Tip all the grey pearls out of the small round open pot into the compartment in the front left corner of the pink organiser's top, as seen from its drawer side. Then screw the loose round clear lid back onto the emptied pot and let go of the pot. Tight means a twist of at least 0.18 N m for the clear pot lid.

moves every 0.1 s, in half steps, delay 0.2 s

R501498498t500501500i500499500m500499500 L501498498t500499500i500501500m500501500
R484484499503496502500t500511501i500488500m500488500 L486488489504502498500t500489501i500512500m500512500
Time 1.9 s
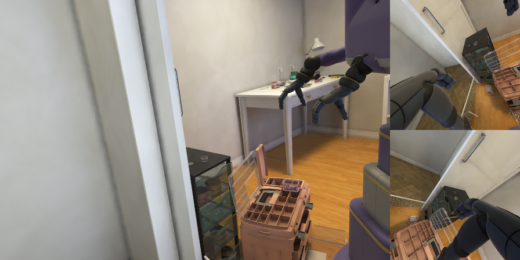C515 R607566557500600500400500508083t517489604i526592607m507592607e701504569 L614567483500600500600500492083t517511604i526408607m507408607e673513414

R457462501508492503500 L460470473511504493500
R434444504512488503500t500513501i500489500m500489500 L441456459517504492500t500485501i500511500m500511500
R425436503514486504500t500506500i500496500m500496500 L429448451521504489500t500488500i500511500m500511500
R422434504513486506500t500505500i500495500m500495500 L427446450523506489500t500494501i500503500m500502500e444492439
R422434504513486506500t500504500i500497500m500499500 L428444453522506490500t501483499i500512499m500507500e434486436
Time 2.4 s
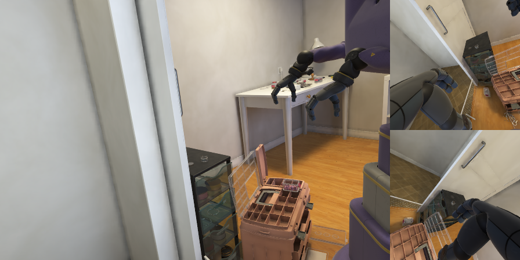C515 R596558558498600507400498501063t517502606i526580607m507580607e694504571 L605560477505599509599496490061t517497606i526421607m507421607e669513408

R422434504514486504500t500514500i500491499m500495500 L431440455521506489500t500496500i500503500m500501500e436480444
R424432505516486505500t500506500i500497500m500498500 L434434459522506488500t501484497i500512498m500506499
R424432505515486507500t501512499i500491499m500495499 L438430464525506487500t499505500i500501500m500501500
R424434505513484506500t500493500i500501500m500501500 L442426469527508486500
R424434505513484506500 L446420473527508486500
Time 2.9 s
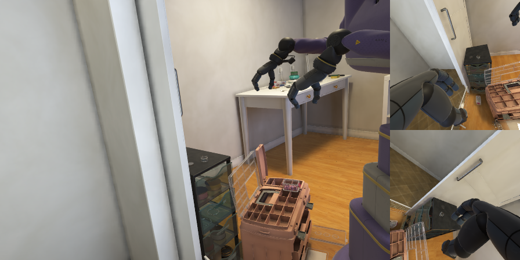C515 R574540559492598520401494487046t517512606i526574607m507574607e674501575 L585544465517594529598488482036t517482605i526430606m507430606e653509393

R424432505515486507500 L451416477526506485500
R425432503515484507500t500496500 L453414480526506485500
R427432504516484505500 L455412486527508486500
R427432504516484505500 L460412489527508486500
R426432501516482508500 L463410491527506486500
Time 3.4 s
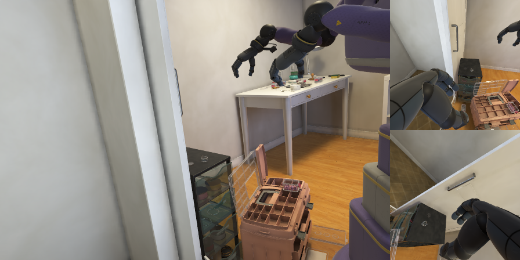C515 R552522561483594531405492471054t517506606i526575607m507575607e653494575 L570521459531581550594482472045t516490606i526429607m507429607e639502386

R428432502516482508500 L464408494527506486500
R428430502517482506500 L465406495527508486500
R428430502519480507500 L467406496527508486500
R430430503519480507500 L466408498527506486500
R431428502518480509500 L466408498526506485500
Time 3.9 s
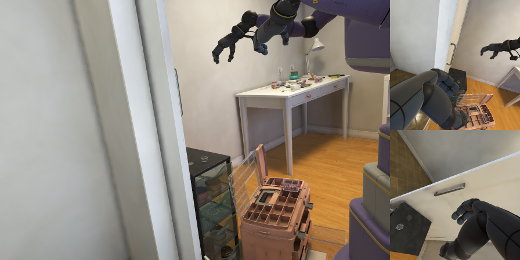C515 R530503562471586542412493453054t517505606i526575607m507575607e634482573 L560495457544560566589479460045t516490606i526429607m507429607e626493388

R431428502518480509500 L468408499526508485500
R435434502519480507500 L469412497526506488500
R440438503519482507500 L471416498523506489500
R452448501515486507500 L478430498520506491500
R467460501510490504500 L484444499516504493500
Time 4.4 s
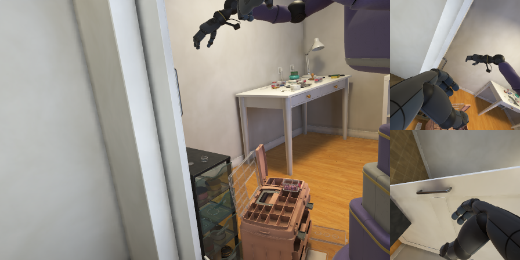C515 R510485563457575550423498437054t517505606i526575607m507575607e619465566 L550470456555536575583479449045t516490606i526429607m507429607e613482394

R481476500506492501500 L493466500510502495500
R496488500503496502500 L499484502
L502496501
hold
hold
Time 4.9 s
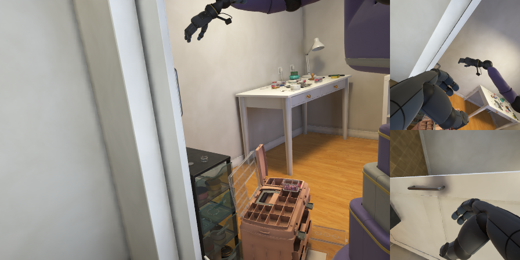C515 R502478563451571551428500431054t517505606i526575607m507575607e612453559 L547460456559525577581480444045t516490606i526429607m507429607e608475397

hold
hold
R507498500 L504496500
R509496501 L506496501
hold
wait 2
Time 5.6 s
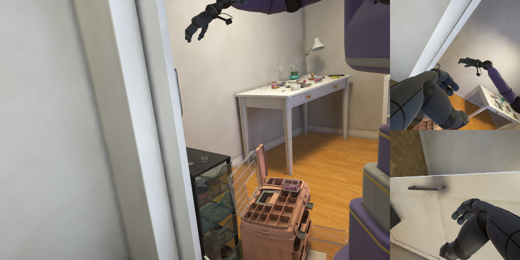C515 R503478563451570551428500431054t517505606i526575607m507575607e612454559 L547460456559525577581480444045t516490606i526429607m507429607e608475397

R504500500 L503498499
R504504500e497502493 L503504499e496504502
R504510500e497510493 L503510499e496512502
R503516499e496518495 L503518502e496518502
R503522499e496524495 L503522502e496524502
R504528500e497532498 L503528499e496530502
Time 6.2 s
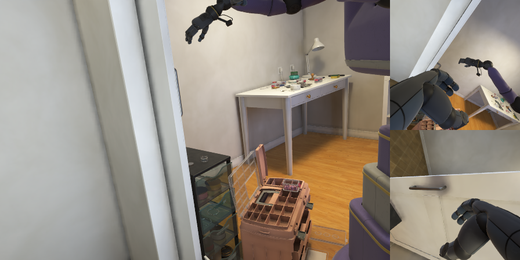C515 R503480563451571551428500431054t517505606i526575607m507575607e612455559 L547461456559525577581480444045t516490606i526429607m507429607e608477397

R504534500e497540498 L503534499e496538502
R504540500e497544498 L503540502e496544502
R504546500e497548498 L503546502e498546503
R504548500e497546498 L503548499e499546502
R504544500e497544498 L503544499e497542501
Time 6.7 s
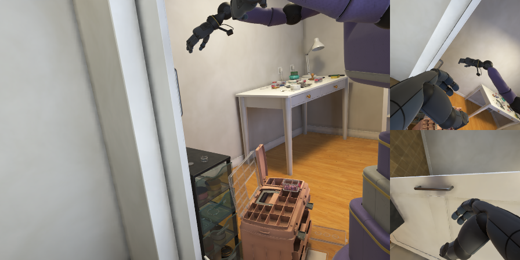C515 R502491563451571551428500431054t517505606i526575607m507575607e612466560 L547472456559525577581480444045t516490606i526429607m507429607e607487397

R504538500e496542500 L503538499e496540500
R504536500e496542500 L504536500e494540501
R503534499e494540501 L503534502e494540501
R503534499e494540501 L502534501e493540500
R504536500e494544501 L503536499e494542501
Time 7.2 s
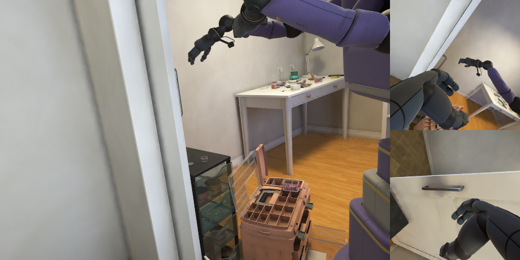C515 R503503563451571551428500431054t517505606i526575607m507575607e612480561 L547485456559525577581480444045t516490606i526429607m507429607e607500397

R504536500e494544501 L503536499e494542501
R503538499e494544501 L503538502498500499500e496542500
R503538499e494544501 L502538501e494542499
R504540500e494546501 L503540499500500500500e496544500
R503536502e494542501 L503534499e496542500
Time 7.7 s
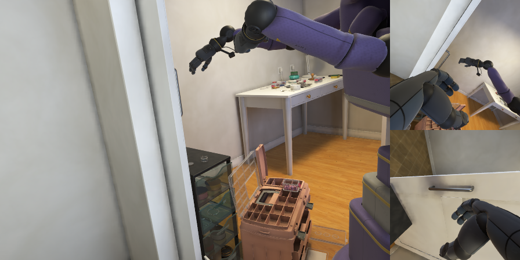C515 R502514563451571551428500431054t517505606i526575607m507575607e611493562 L547496457559525577581480444045t516490606i526429607m507429607e606512397

R504534500e493540503 L503532499e494540499
R503534499e493542503 L502534501e494542499
R503536499e492544502 L502538501e493544500
R503536499e493544503 L502536501e493544500
R504536500e493544503 L503536499e494544499
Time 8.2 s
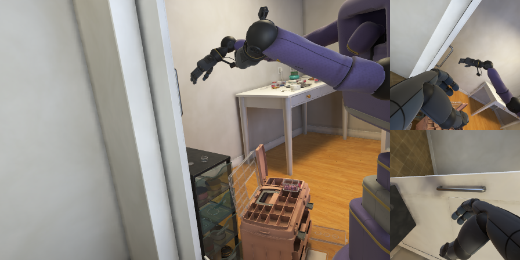C515 R502525563451571551428500431054t517505606i526575607m507575607e611506564 L547507456559525577581480444045t516490606i526429607m507429607e605524396

R503536502e493544503 L504536500e494544499
R502536501498500499500e492544502 L504536500e494544499
R503540499e493546503 L502540501e494546499
R503538499500500500500e494546506 L502540501e494546499
R503536499e492546505 L502536501e493544500
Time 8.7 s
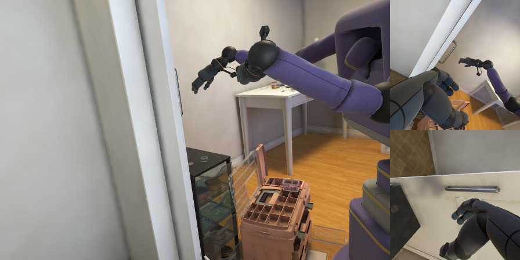C515 R502536563452571551428500431054t517505606i526575607m507575607e610519566 L547517456559525577581480444045t516490606i526429607m507429607e604537395

R503536499e492546505 L503534499e491544499
R503538502e492548505 L503536499e492546497
R503538502e492548505 L503536499e492546497
R503538499e492548505 L502538501e492546497
R503538499e492548505 L502538501e492546497
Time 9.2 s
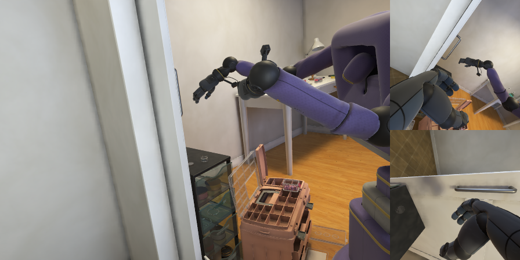C515 R502546563452571551428500431054t517505606i526575607m507575607e609533568 L547528456559525577581480444045t516490606i526429607m507429607e603551395

R503538499e491548506 L503538499e492546497
R503536499e491546506 L503536499e492546497
R502536501e491546506 L503536499e492546497
R502536501e491548506 L503536499e490546496
R503536499e491548506 L502536501e492548495
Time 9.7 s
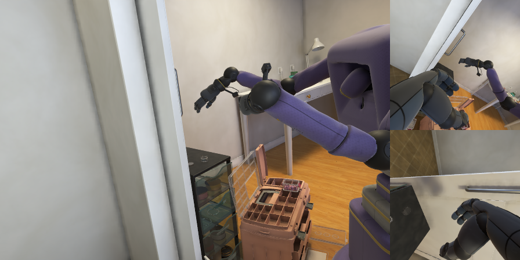C515 R502558563451571551428500431054t517505606i526575607m507575607e607547571 L546540456559525577581480444045t516490606i526429607m507429607e601564393

R503538499e491548506 L503536502e492546495
R503534502e491546506 L504534500e490546496
R504534500e491548506 L503536499e490546496
R503534499e491548506 L503536499e490546494
R503532499e490546508 L503534499e488544493
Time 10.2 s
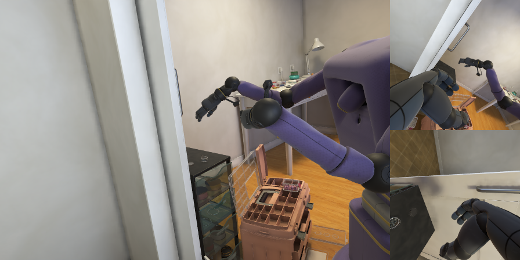C515 R503569563452571551428500431054t517505606i526575607m507575607e606561573 L547551456559525577581480444045t516490606i526429607m507429607e599577392

R503526499e488544509 L504526500e487542494
R504520500e489536507 L504520500e487536494
R504514500e492524505 L503514499e492522495
Re494512501 L504508500e496510495
L504502500e498504496
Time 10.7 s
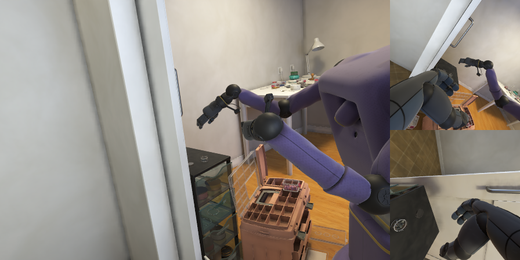C515 R503577563452571551428500431054t517505606i526575607m507575607e604573576 L547559456559525577581480444045t516490606i526429607m507429607e597589390

Le498500499
hold
hold
hold
R502508501 L500506500
R500522500e496520502 L500518500e495516492
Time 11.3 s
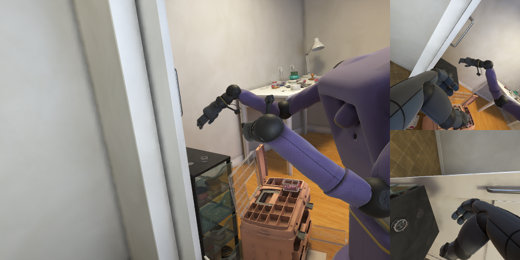C515 R503578563451571551428500431054t517505606i526575607m507575607e603575577 L547560456559525577581480444045t516490606i526429607m507429607e596591388

R500536500e491538506 L499534502e491534485
R500548500e490550508 L497546501e491546485
R500548500e493552507 L500548500501500498500e494548487
R502548501500500500500e491550506 L503546499e494546487
R502542501e491548506 L503542499e493544489
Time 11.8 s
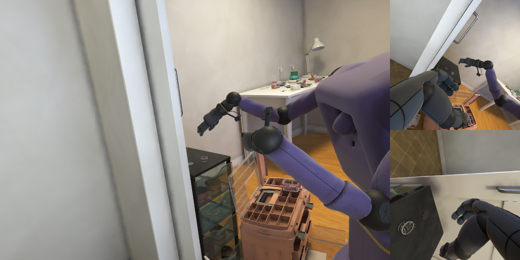C515 R502587563452571551428500431054t517505606i526575607m507575607e603582578 L546569456559525577581480444045t516490606i526429607m507429607e595597386

R502538501e490546508 L502538501e489542491
R502536501e489546507 L502536501e489542491
R503536499e489546507 L503536499e489542491
R503534499e489544507 L503536499e489542491
R502534501e490544508 L503536499e490542489
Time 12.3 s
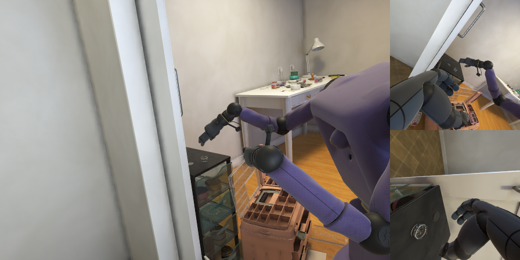C515 R502600563452571551428501431054t517505606i526575607m507575607e601596581 L546581456559524577580479444045t516490606i526429607m507429607e594610382

R502534501e490544508 L502534501e489540488
R503532499e489544510 L502532501e489540488
R504530500e489542510 L504532500e488538485
R504524500e486540510 L506526499501500503500e486534484
R503510499501500503500e488528509 L506512499e485522486
